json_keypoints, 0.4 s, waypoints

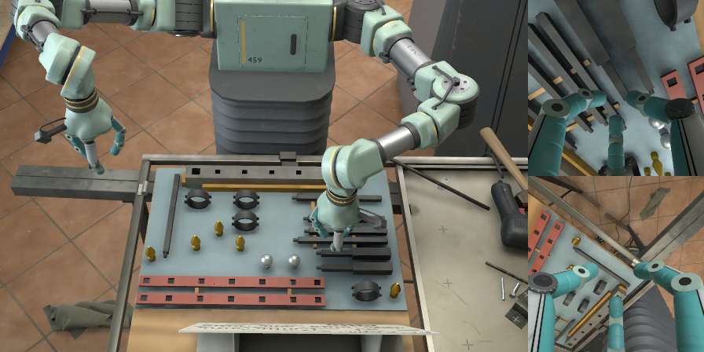R 484 -340 275, 0 0 -100, -99 -17 0, 46, tips 0 -31 147, 27 16 147, -26 15 147. L 542 148 98, 0 0 -100, 100 3 0, 27, tips 0 22 147, 19 -11 147, -19 -11 147. Base. Camera 1276 20 1186, -64 -2 -77, -4 100 0
{"right": {"points": [484.6, -340.0, 395.2, 516.9, -334.2, 275.2, 451.9, -345.1, 275.3], "thumb": [0.0, -31.3, 146.7], "index": [26.8, 15.6, 146.8], "middle": [-26.5, 15.3, 146.6]}, "left": {"points": [542.9, 147.8, 218.0, 566.0, 148.4, 97.9, 518.8, 147.2, 98.1], "thumb": [0.0, 21.8, 146.6], "index": [18.6, -10.7, 146.7], "middle": [-18.7, -10.8, 146.8]}, "base": [0.0, 0.0, 0.000]}

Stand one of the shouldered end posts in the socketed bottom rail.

{"right": {"points": [484.2, -339.1, 396.4, 516.5, -333.3, 276.4, 451.5, -344.2, 276.5], "thumb": [0.0, -32.1, 146.8], "index": [26.4, 15.9, 146.9], "middle": [-26.4, 16.0, 146.9]}, "left": {"points": [543.6, 147.0, 174.9, 566.9, 147.5, 54.8, 519.2, 146.3, 55.0], "thumb": [0.0, 22.0, 147.3], "index": [19.0, -10.8, 146.9], "middle": [-19.1, -10.9, 146.9]}, "base": [-0.1, 0.0, 0.000]}
